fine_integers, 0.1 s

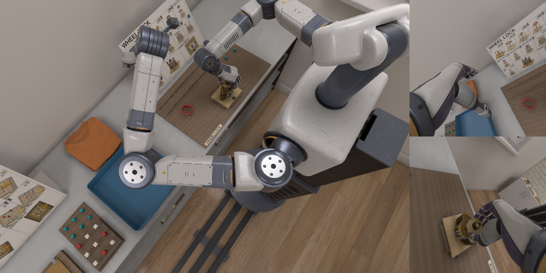R 413 -130 965, 0 0 -100, -75 -66 0, 39, tips 15 18 124, 21 72 125, 4 72 125, -13 67 122, -27 68 109. L 586 145 1243, 0 0 -100, -100 0 0, 96, tips 15 12 123, 21 -106 124, 4 -106 125, -13 -107 122, -28 -104 102. Base. Camera 126 401 1880, 22 -25 -94, -81 -59 -3
41317,-13044,96477,28637,-12855,49,3914,1524,1798,12449,2149,7179,12528,383,7247,12504,-1276,6656,12200,-2740,6816,10926,58604,14457,124254,22221,-22203,-1,9600,1509,1198,12309,2108,-10567,12423,399,-10622,12529,-1252,-10688,12155,-2813,-10440,10220,0,0,0

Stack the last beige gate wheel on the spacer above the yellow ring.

41278,-13134,96381,28629,-12851,185,2419,1592,2507,12371,2126,6685,12432,397,7099,12505,-1278,6725,12203,-2734,6802,10924,58618,14457,124249,22222,-22202,-3,9600,1509,1198,12309,2108,-10567,12423,399,-10622,12529,-1252,-10688,12155,-2813,-10440,10220,0,-6,-1
